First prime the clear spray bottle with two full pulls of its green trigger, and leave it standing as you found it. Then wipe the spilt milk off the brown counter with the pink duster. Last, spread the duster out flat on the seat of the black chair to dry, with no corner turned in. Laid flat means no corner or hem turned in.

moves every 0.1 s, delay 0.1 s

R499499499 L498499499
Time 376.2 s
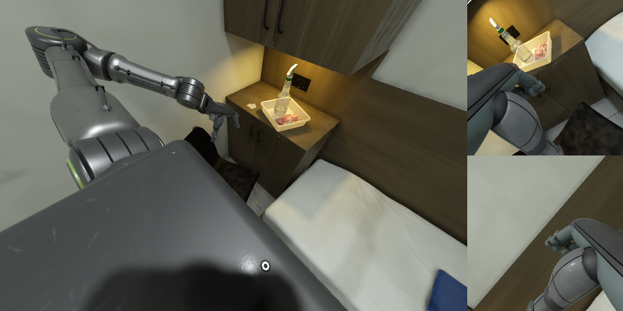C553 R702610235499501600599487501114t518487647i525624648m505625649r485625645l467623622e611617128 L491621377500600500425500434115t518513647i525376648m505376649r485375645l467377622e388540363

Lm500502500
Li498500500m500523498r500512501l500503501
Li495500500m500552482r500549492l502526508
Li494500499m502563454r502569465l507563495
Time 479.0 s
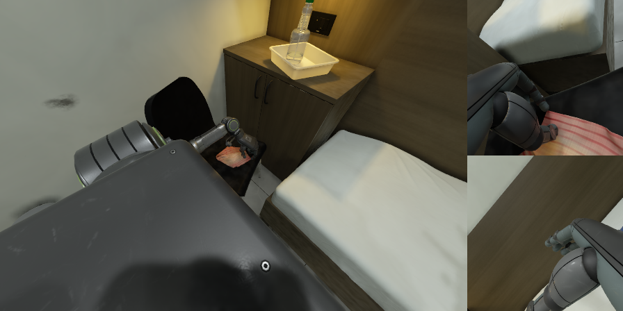C553 R701612232500501600599487500114t518487647i525624648m505625649r485625645l467623622e609619126 L522688389499600500402499520014t518466648i518422649m507448589r488452579l474454571e434637344

L500501499501500502500
hold
L499501500
L499502500t500500501
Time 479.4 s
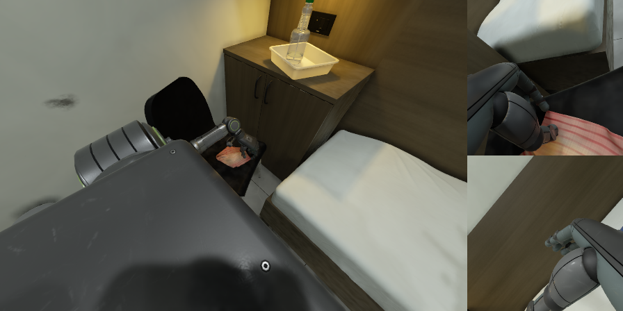C553 R701612232500501600599487500114t518487647i525624648m505625649r485625645l467623622e609619126 L522688389497600501402497520014t518467648i518422649m507448589r488452579l474454571e435637344

hold
hold
hold
L499502500500500501500
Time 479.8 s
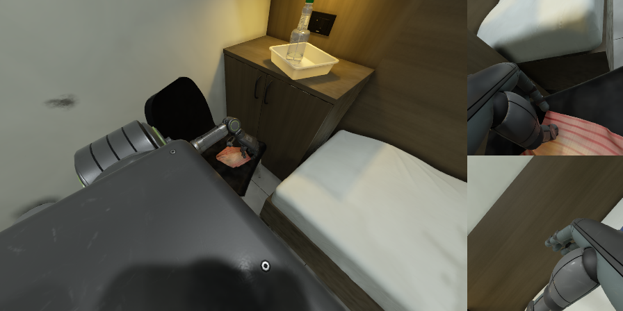C552 R701612232500501600599487500114t518487647i525624648m505625649r485625645l467623622e610619126 L522688389497600501402497520014t518466648i518422649m507448589r488452579l474454571e435637344

L500503499501500504500
L501503499501500508500t499501500
hold
L499502500
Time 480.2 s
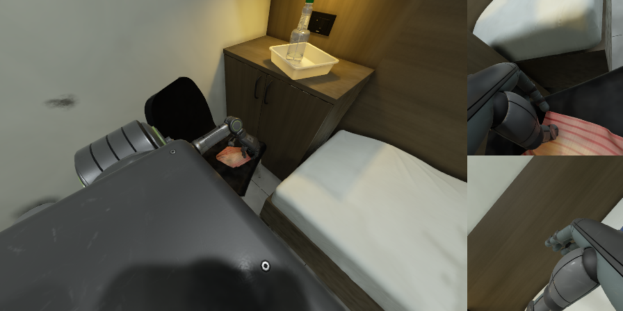C552 R701612232500501600599487500114t518487647i525624648m505625649r485625645l467623622e610619126 L523688389492600502402492520014t518467649i518423649m507448589r488452579l474454571e437638344

Li500498500
Lt500499499
L498502500
Li500498501
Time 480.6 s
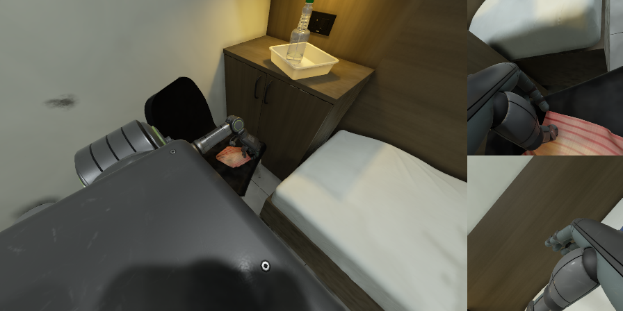C552 R701612232500501600599487500114t518487647i525624648m505625649r485625645l467623622e609619126 L523688389490599502403490520014t518467648i518423649m507448589r488452579l474454571e439638344

hold
L498502499500500501500
hold
hold
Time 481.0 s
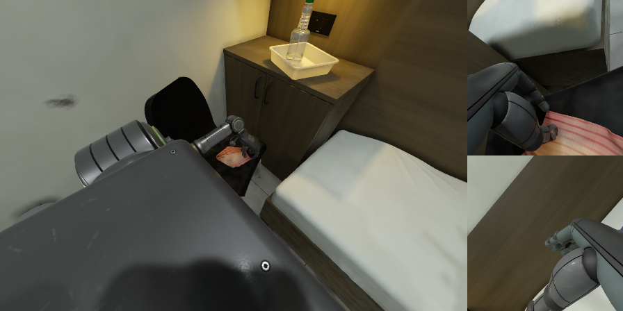C552 R701612232500501600599487500114t518487647i525624648m505625649r485625645l467623622e609619126 L523688389490599502403490520014t518466648i518422649m507448589r488452579l474454571e439638344

L498502500500500500500
L497503500499500498500i499498501
L497503500499500497500
L497502500
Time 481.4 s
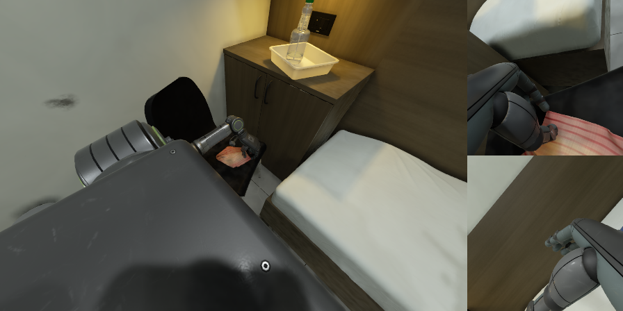C552 R701612232500501600599487500114t518487647i525624648m505625649r485625645l467623622e609619126 L523688389491600502402491520013t518466648i518423649m507448589r488452579l474454571e439638344

Li499497500
hold
hold
hold
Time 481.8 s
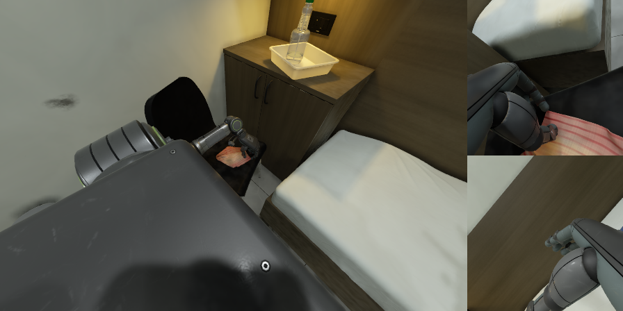C552 R701612232500501600599487500114t518487647i525624648m505625649r485625645l467623622e609619126 L523688389493600501402493520014t518466648i518422649m507448589r488452579l474454571e438638344

Li500500501
Lt500496500i500504500
Li500505500
Li501507500
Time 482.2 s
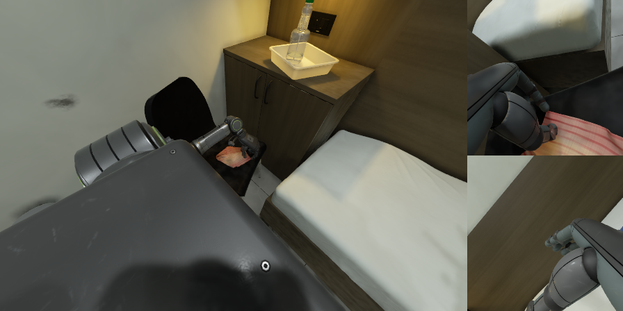C552 R701612232500501600599487500114t518487647i525624648m505625649r485625645l467623622e610619126 L523688389493600501402493520011t518464648i518424650m507448589r488452579l474454571e438638344

L498501500t500497501i501506500
Li501506500
Lt500496500i501506500
Lt500494500i500506500
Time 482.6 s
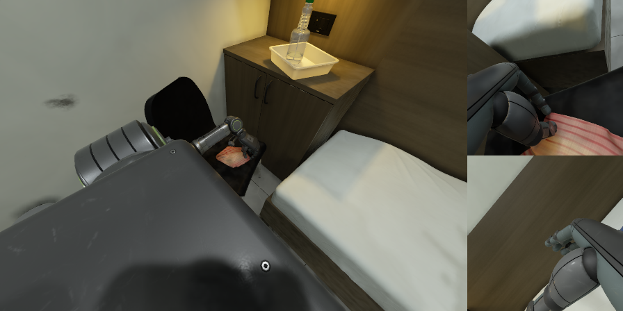C553 R701612232500501600599487500114t518487647i525624648m505625649r485625645l467623622e609619126 L523688388493600501402493520004t518461648i519431650m507448589r488452579l474454571e437638344

L499502500t500494500i501506500
Lt500495500i501507499
Lt500494499i501507498
Lt500494500
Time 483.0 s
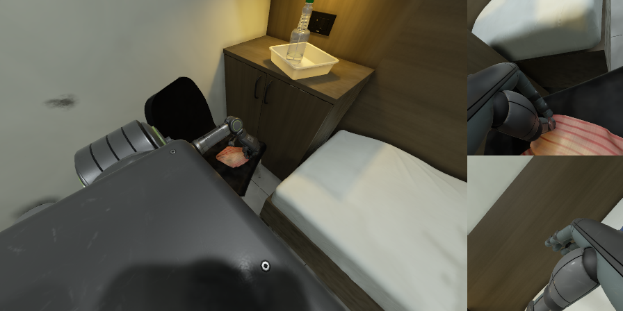C552 R701612232500501600599487500114t518487647i525624648m505625649r485625645l467623622e609619126 L523688388493600501402493520000t518454648i520439650m507448589r488452579l474454571e438638344

hold
Lt500493499
Lt501491498i501504499l501500499
Lt502479492i503517493m500500497r500500497l501499497
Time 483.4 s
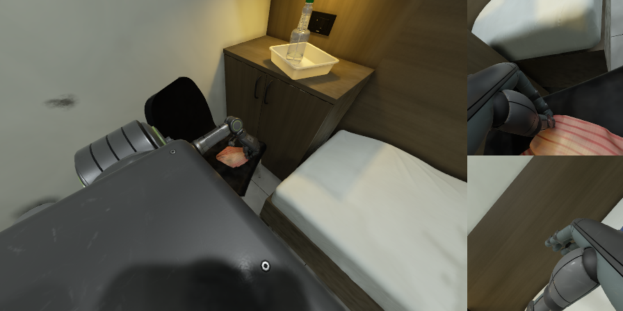C552 R701612232500501600599487500114t518487647i525624648m505625649r485625645l467623622e609619126 L523688388493600501402492520000t518452649i520439649m507448589r488452579l474454571e438638344

Lt504468485i506528486m500500496r500500496
L499501500t505464483i507533483m500500496l501500497
Lm500500496r500500496l501500497
Lm500500496
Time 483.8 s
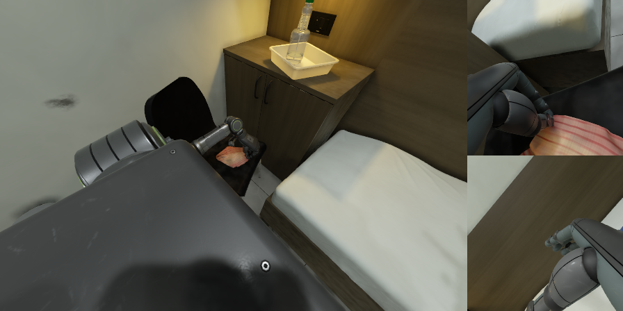C552 R701612232500501600599487500114t518487647i525624648m505625649r485625645l467623622e609619126 L523688388493600501402492520000t517450648i520439649m507448584r488452575l475453568e438638344

Lm500500496r500500497l500500497
Lm500500496r500499497l500500497
Lm500500496r500499497
Lm500500497r500499497l500499497
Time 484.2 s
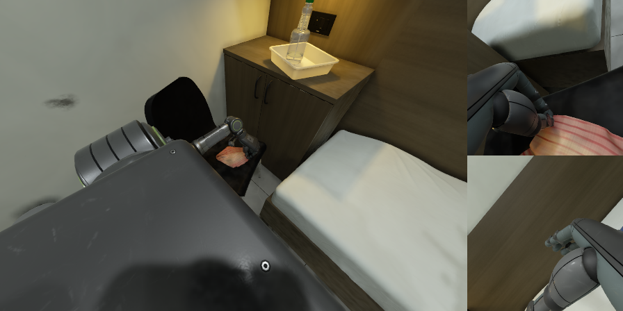C552 R701612232500501600599487500114t518487647i525624648m505625649r485625645l467623622e609619126 L523688388493600501402492520000t517450648i520439649m507448579r489452571l475453564e438638344

Lm500499497r499499497
L499495500
L501485500m500499498r499499498l500499499
L503476500r500498499
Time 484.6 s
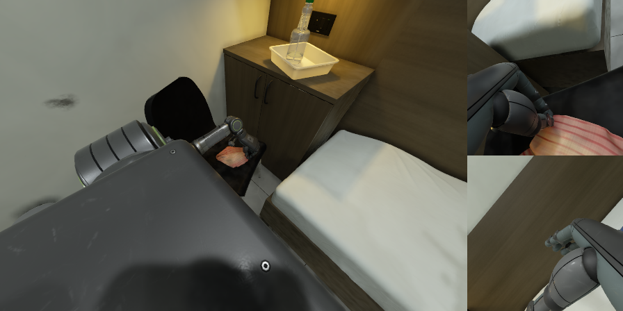C553 R701612232500501600599487500114t518487647i525624648m505625649r485625645l467623622e609619126 L522688388492600501402492520000t517450648i520439649m507447575r488451568l474452561e438638344

L504471500r500498499l500499499
L503476499
L501485499
L500493499t503483493i503517493m500500501r500500501l501500501
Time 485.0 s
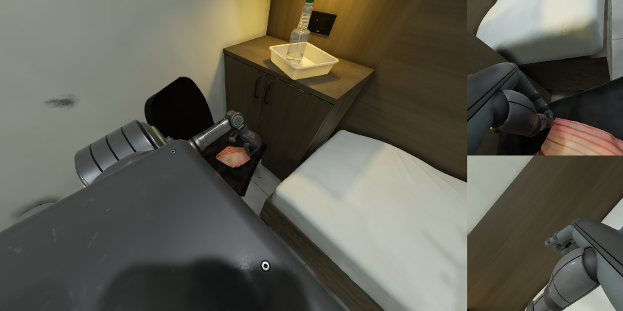C553 R701612232500501600599487500114t518487647i525624648m505625649r485625645l467623622e609619126 L524680388493600502402492520000t516450648i520439649m507447575r488449567l474451560e437636347

Lm500501503r500501502l501501502
Lt503481493i503518493m500501503r500501503l501501503
Lt503480492i503519492m500499498r500499498l500499499
Lt503486494i503513495m500499497r500499497l500499498
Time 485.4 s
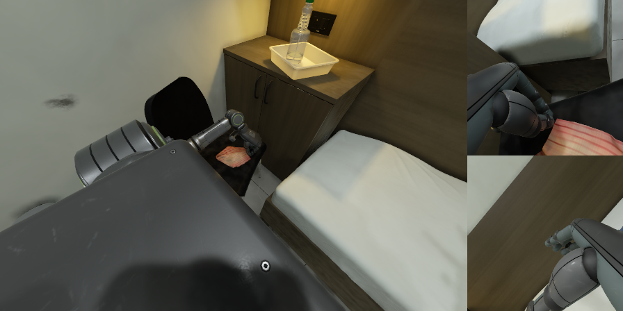C553 R701612232500501600599487500114t518487647i525624648m505625649r485625645l467623622e609619126 L524679388492600501402492520000t517450648i520439649m507447577r488450569l474451563e437635348

Lt501494497i499505498m500499497
Lt501499499i493500499r499499499l500499499
L499499500500498499500t503500500i498501500m500500501r499500500l500500501
L499498501501494499500t503507500i499493501m500501505r500501502l501502502
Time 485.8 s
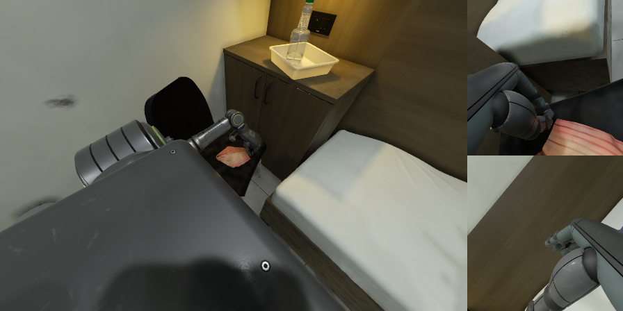C553 R701612232500501600599487500114t518487647i525624648m505625649r485625645l467623622e609619126 L524679388492600501402492520000t514450647i521439649m507446574r488449566l474450560e437635348

L498498501502487499500t503519501i498481502m500500508r500503508l502503507
L498497501503479498500t502524501i498476501m500500509r501504509l501502507
L497496501505471497500t501518500i498482499r500502508l500501505
L496494502506464497500t501508500r500500505
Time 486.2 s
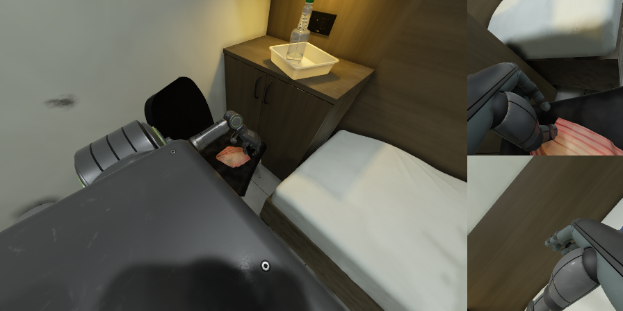C553 R701612232500501600599487500114t518487647i525624648m505625649r485625645l467623622e609619126 L524678389493600502400493504020t517470648i519418651m507447583r488453575l475453567e434636346

L496493502506460496500m500500502r500500502l500500502
L496493502507458496500m500500502r500499501
L496494502507458496500t500499500i499501500l501500502
L497494503507457496500m500501502
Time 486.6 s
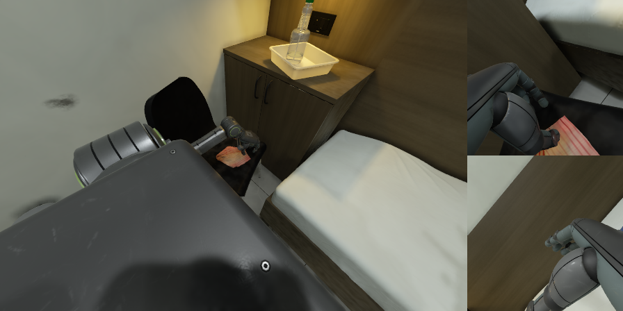C553 R701612232500501600599487500114t518487647i525624648m505625649r485625645l467623622e610619126 L522676389495600506408498460027t517475648i518413650m507447586r488452578l474453569e429640338

L497495503507457496500
L497498503507457497500
L496501502507457497500m500500501
L496503502507456497500
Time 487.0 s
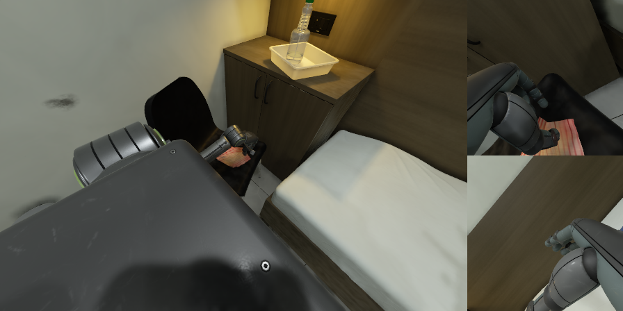C553 R701612232500501600599487500114t518487647i525624648m505625649r485625645l467623622e610619126 L521675391495599511438506422026t518474648i518414650m507448588r488452578l475453570e435647326

L496503502507456497500m500500501
L496503503507456498500
L496504503507457498500
L497504503507457498500
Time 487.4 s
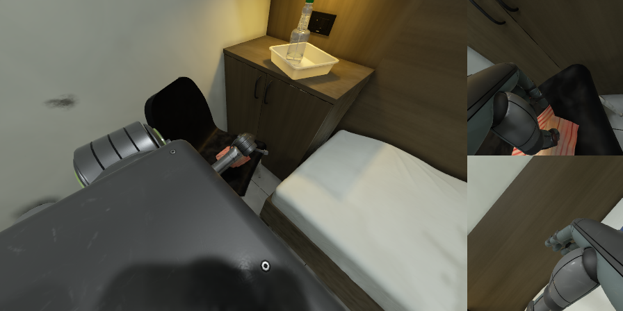C552 R701612232500501600599487500114t518487647i525624648m505625649r485625645l467623622e609619126 L520676392493599515483514402025t518474648i518414650m508448588r488452578l475453570e449655315

L497504502507457498500
L497504502506457498500
L498506502506458498500
L499512502506462498500
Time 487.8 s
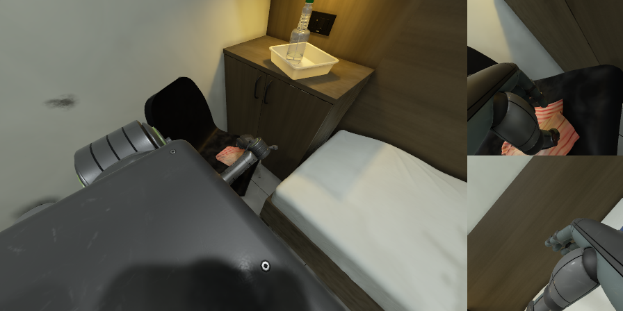C552 R703610230499501600599487501114t518487647i525624648m505625649r485625645l467623622e612616124 L520675391489598518531520407025t518474648i518414650m508448588r488452578l475453570e466654307

L499517501505468499500
L500518500503476499500
L500515500502483499500
hold
